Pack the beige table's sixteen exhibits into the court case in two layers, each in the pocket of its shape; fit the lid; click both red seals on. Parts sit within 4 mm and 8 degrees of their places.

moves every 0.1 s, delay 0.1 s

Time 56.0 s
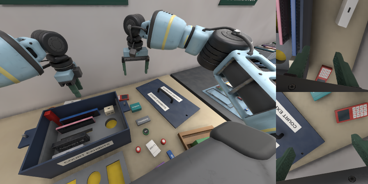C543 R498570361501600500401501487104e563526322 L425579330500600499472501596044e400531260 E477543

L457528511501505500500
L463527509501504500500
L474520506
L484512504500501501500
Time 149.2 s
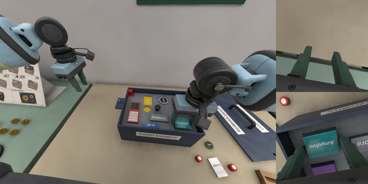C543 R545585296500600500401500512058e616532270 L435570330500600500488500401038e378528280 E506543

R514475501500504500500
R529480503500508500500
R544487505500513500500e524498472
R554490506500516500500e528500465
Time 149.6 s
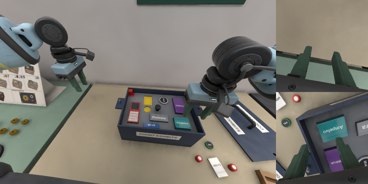C543 R554575297500600500402500522050e621528265 L435570330500600500488500401038e379528280 E506543

R558493506500517499500
R552503505500515499500
R544515505500513500500
R541531506500512500500
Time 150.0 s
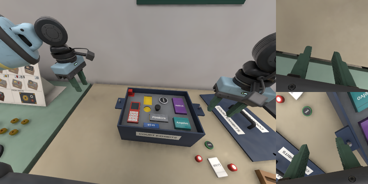C543 R578574299501600500410501544050e632531250 L435570330500600500488500401038e378528280 E506543

R541541507500512499500
R538543505500511499500
R533538504500510500500e508511483
R523527503500507500500
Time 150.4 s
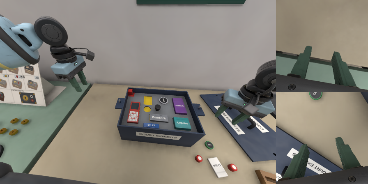C543 R595592301501600499420501559050e638539240 L435570330500600500488500401038e378528280 E506543

R514516503501504500500
R506507501
hold
hold
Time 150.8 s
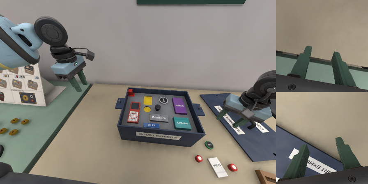C543 R601598302500600499423501564050e640541236 L435570330500600500488500401038e378528280 E506543

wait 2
B496501500
B484505500
B469510500
B459513500
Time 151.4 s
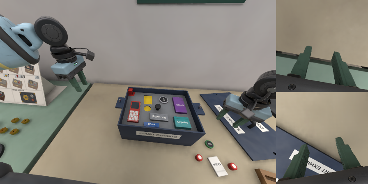C543 R600598301500600499423501564050e639541235 L435570329499600499488499401038e378528279 E506543

B458513500
B466511500
B481507500
R501503504499501500500
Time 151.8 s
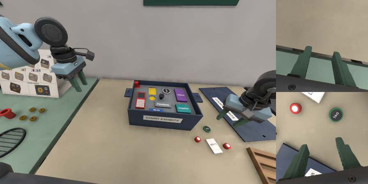C543 R601597302501600500423501564050e640541237 L435570330500600500488500401038e379528282 E506543

hold
hold
hold
hold
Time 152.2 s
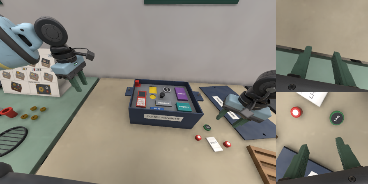C543 R601598302501600499423501564050e639541236 L435570330500600500488500401038e378528280 E506543

hold
hold
hold
hold
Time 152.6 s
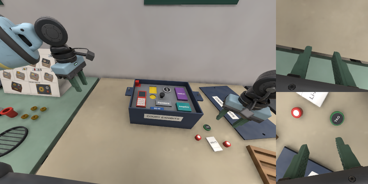C543 R601598302501600499423501564050e640541236 L435570330500600500488500401038e378528280 E506543

R489509500
R478519502
R474523502
R475522502
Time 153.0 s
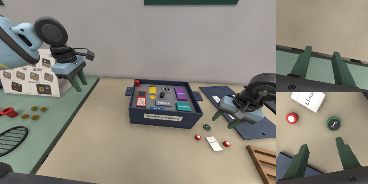C543 R596602302501600499423501564050e638542240 L435570330500600500488500401038e378528280 E506543

R483517501
R492513500
R497512500
R499512500
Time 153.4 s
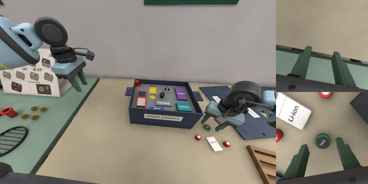C543 R588610303501600499423501564050e636545245 L435570330500600500488500401038e379528280 E506543

R500508500
hold
hold
R500499500500499500472
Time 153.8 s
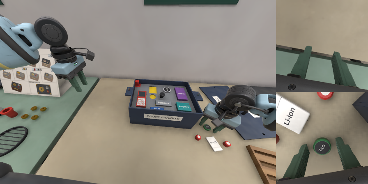C543 R588613303501600499423501564050e636546245 L435570330500600500488500401038e378528280 E506543

hold
R500500500500500500500
hold
hold
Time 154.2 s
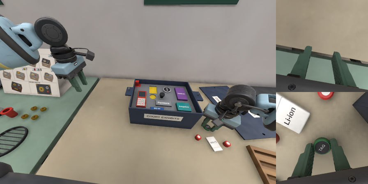C543 R588613303501600499423501564031e636546245 L435570330500600500488500401038e378528280 E506543

hold
R500492500 L500488500
R499481500 L500476500
R496470501e498487503 L500476499
R492462503e498484504 L500483499
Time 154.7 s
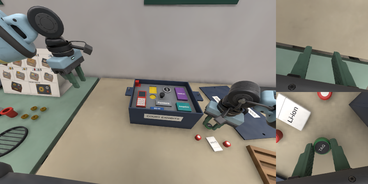C543 R588608303501600499423501564031e636545245 L435563330500600500488500401038e379526280 E506543

R486452506e494481510 L500490500
R482446509
R479448510
R478456510
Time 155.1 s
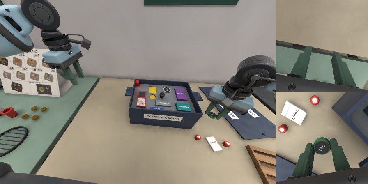C543 R581586306501600499423501564031e633537249 L435560330500600500488500401038e380524281 E506543

R475469512
R470482515e479486525
R459492520e471488532
R449498524e463493538
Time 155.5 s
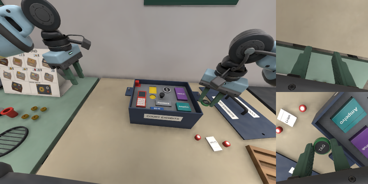C543 R569574312501600499423501564031e625530260 L435560330500600500488500401038e380524281 E506543

R445502526e458495538
R444503526e454494535
R443503526
R444503525
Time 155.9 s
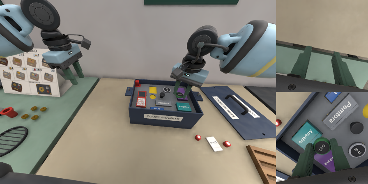C543 R544575324501600499423502564031e607526276 L435560330500600500488500401038e380524281 E506543

R449503523
R458506519
R471512514
R484517509
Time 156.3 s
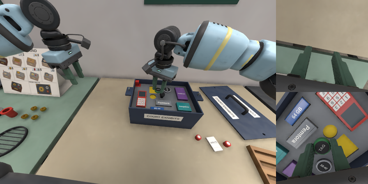C543 R523576333501600499423501564031e585527287 L435560330500600500488500401038e380524281 E506543

R493518504
R497515501
R499508500
hold
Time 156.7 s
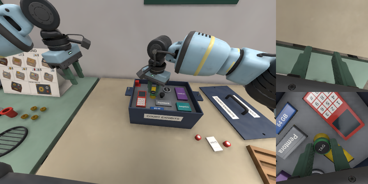C543 R520583335501600499423501564031e581531289 L435560330500600500488500401038e380524281 E506543

hold
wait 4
L501501500
hold
L500500500
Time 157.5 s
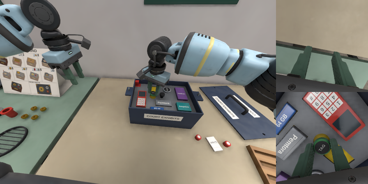C543 R520584335501600499423501564031e581531289 L435560330500600500488500401038e380524281 E506543

hold
R500502500
R501505500
R502507500
R501507500
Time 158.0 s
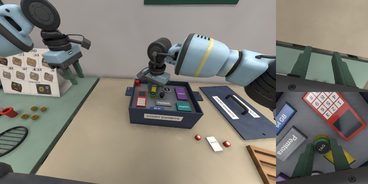C543 R521585335501600499423501564031e581532289 L435560330500600500488500401038e380524281 E506543

R500506500
R499505500
R500505500
R500505500
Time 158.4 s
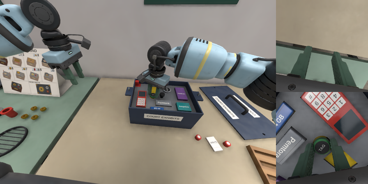C543 R521588335501600499423501564031e581533289 L435560330500600500488500401038e380524281 E506543

R500504500
hold
hold
R500500500500500500510
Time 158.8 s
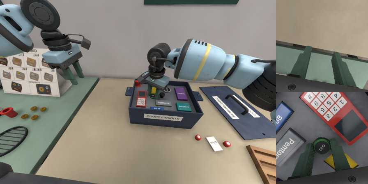C543 R521589335501600499423501564031e581534289 L435560330500600500488500401038e380524281 E506543

R500500500500500500506
hold
R500498500
R501489500
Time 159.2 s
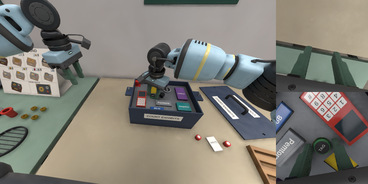C543 R521589335501600499423501564037e581534289 L435560330500600500488500401038e380524281 E506543

R502478499500500500514
R506476495500498500500
R513479490500495500500e515485493
R525487481500491500500
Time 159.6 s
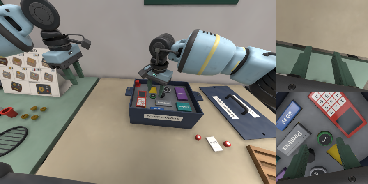C543 R523580333501600499422501562051e583530288 L435560330500600500488500401038e380524281 E506543

R536493472500488500500
R545497465500485500500
R550496462500483500500
R552497460499482500500
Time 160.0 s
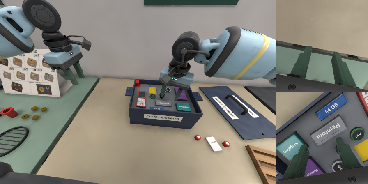C543 R539578320500600500411500545051e600528281 L435561330500600500488500401038e380525281 E506543

R552498460499482500500
R551500461499483499500e546506457
R548502463499484499500e541506455
R540508469499486500500e532510460
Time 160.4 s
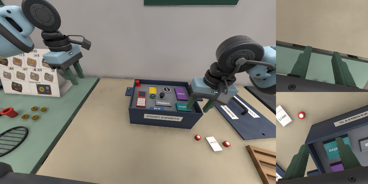C543 R562577303501600500402501520051e622530263 L435560330500600500488500401038e380524281 E506543

R532516476500489500500e525512465
R529531479499490500500
R528542480499490500500
R526546481500491500500
